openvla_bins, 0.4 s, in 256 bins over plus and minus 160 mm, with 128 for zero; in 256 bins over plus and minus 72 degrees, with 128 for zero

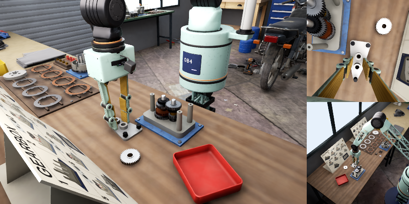R -115 57 692, 3 86 51, -69 38 -61, 38. Base. Camera 1245, -3 -86 -50

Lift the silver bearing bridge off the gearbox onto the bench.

132 93 108 128 128 128 89 128 128 128
